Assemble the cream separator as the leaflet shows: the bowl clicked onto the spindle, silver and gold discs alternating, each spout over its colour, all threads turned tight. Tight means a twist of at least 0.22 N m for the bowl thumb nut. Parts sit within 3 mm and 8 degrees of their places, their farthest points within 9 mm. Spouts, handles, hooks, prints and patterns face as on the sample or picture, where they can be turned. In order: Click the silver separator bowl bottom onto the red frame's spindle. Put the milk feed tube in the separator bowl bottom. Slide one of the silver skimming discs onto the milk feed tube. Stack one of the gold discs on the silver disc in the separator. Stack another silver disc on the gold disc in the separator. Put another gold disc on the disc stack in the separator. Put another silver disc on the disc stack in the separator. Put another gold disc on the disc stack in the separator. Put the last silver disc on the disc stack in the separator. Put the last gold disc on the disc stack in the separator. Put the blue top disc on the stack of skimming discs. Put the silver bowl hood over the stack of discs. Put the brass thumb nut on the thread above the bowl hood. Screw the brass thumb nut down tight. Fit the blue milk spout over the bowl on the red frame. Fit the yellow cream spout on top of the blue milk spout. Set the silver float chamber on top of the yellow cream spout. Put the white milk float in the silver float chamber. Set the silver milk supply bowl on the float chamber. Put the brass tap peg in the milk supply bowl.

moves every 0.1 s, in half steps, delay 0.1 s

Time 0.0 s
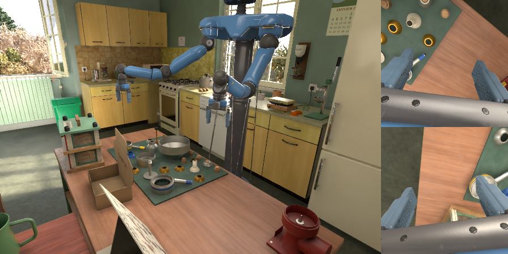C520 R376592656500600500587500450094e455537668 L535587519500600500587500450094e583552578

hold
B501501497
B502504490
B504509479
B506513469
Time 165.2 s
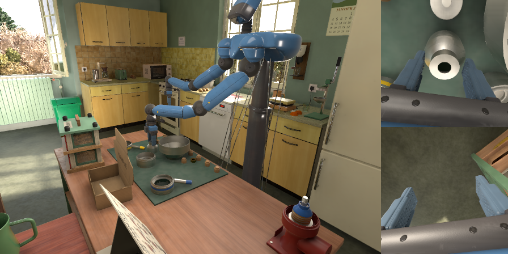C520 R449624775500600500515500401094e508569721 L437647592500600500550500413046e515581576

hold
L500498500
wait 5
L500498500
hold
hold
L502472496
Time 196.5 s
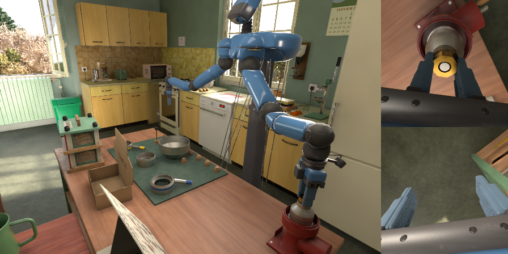C520 R449624775500600500515500401094e508569721 L595613404500600500479500402035e588560484

L504496501500602500500
L504496501500602498500
L502496500500594500500
L502496500500558500500
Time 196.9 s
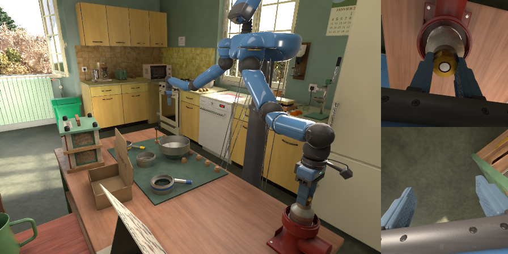C520 R449624775500600500515500401094e508569721 L595613404500600500416500446035e588560484

hold
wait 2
L502496500500500500512
hold
hold
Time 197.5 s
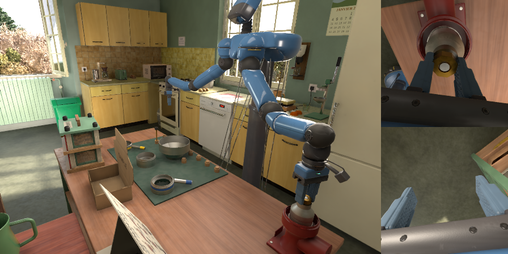C520 R449624775500600500515500401094e508569721 L595613404500600500405500470035e588560484

hold
hold
hold
L500502500500476500500
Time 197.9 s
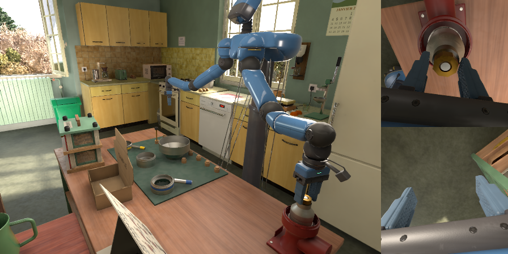C520 R450624775500600500515500401094e508569721 L596613404500600500405500470047e588560484

L500500500500434500500
L500500500500408500500
L500500500500400500500
L500500502500398500500
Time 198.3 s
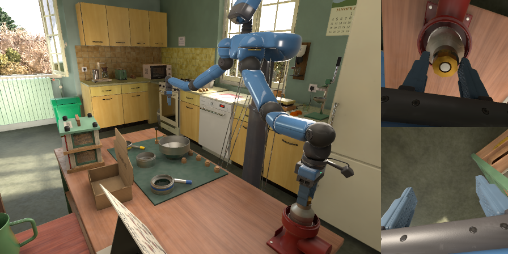C520 R450624775500600500515500401094e508569721 L596613404500600500433500426047e588560484

L500500502500398500500
L500500500502398500500
L500500500502398500500
L500500500500398500500
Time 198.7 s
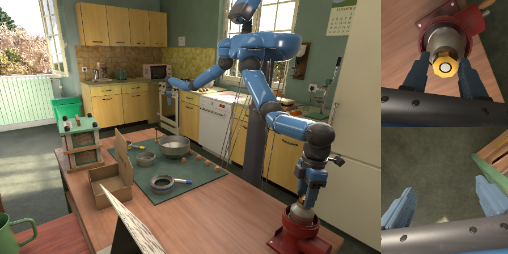C520 R450624775500600500515500401094e508569721 L596613404500600500515500401047e588560483

L500498500500400500500
L500498500500400500500
L500500500500398500500
L500500500500398500500
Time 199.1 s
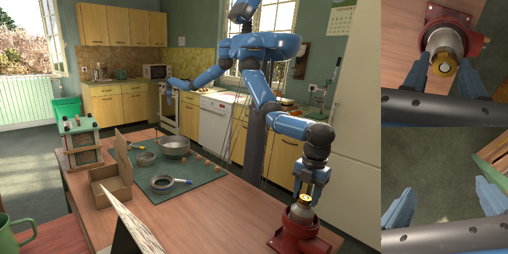C520 R450624775500600500515500401094e508569721 L596613404500600500574500433047e588560484

L500500500500398500500
L500500500500398500500
L500500500500398500500
L500498500500398500500
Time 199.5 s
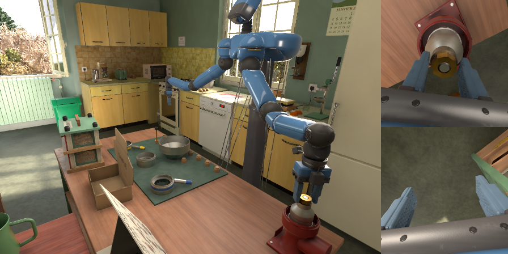C520 R450624775500600500515500401094e508569721 L596613404500600500600500505047e588560484

L500498500500398500500
L502500500500398500500
L502500500500398500500
L500500500500398500500
